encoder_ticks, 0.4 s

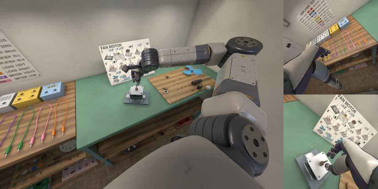R joints 119 70 -117 128 59 -69 75, 506 -292 154, 5 1 -100, 98 -18 5, 22, tips 15 29 124, 24 65 125, 7 65 125, -10 41 66, -22 39 60. L joints 93 96 -54 126 94 -90 31, 380 400 304, 0 0 -100, -100 0 0, 96, tips 15 12 123, 21 -106 124, 4 -106 125, -13 -107 122, -28 -104 102. Torso joints 617. Base. Camera 114 -47 529, 55 -40 -73, -59 -81 0
3398,2847,712,3499,2724,1265,2901,22,15,29,124,24,65,125,7,65,125,-10,41,66,-22,39,60,3101,3141,1439,3486,3118,1027,2406,96,15,12,123,21,-106,124,4,-106,125,-13,-107,122,-28,-104,102,617,0,0,2048

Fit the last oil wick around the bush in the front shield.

3403,2847,716,3498,2733,1261,2895,21,14,29,124,24,65,125,7,65,125,-10,41,66,-21,39,59,3101,3141,1439,3486,3118,1027,2406,96,15,12,123,21,-106,124,4,-106,125,-13,-107,122,-28,-104,102,617,0,0,2048
